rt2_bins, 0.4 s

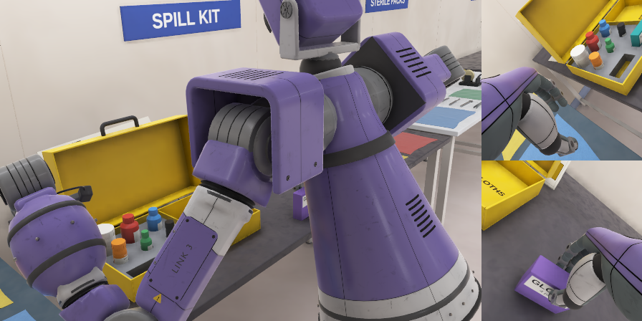R 362 -395 78, 0 0 -100, 100 4 0, 28, tips 15 25 125, 24 68 125, 6 68 125, -10 40 59. L 385 360 203, 0 0 -100, -91 42 0, 50, tips 15 -14 124, 24 -79 125, 6 -80 125, -10 -40 66. Base. Camera -368 647 649, 65 -68 -35, -73 -68 -4

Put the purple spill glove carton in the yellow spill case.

0 129 128 133 128 128 128 220 128 128 128 128 128 128 128 128 128 128 129 127 128 128 128 128 128 128 123 128 128 128 128 128 128 128 128 128 128 128 128 128 128 128
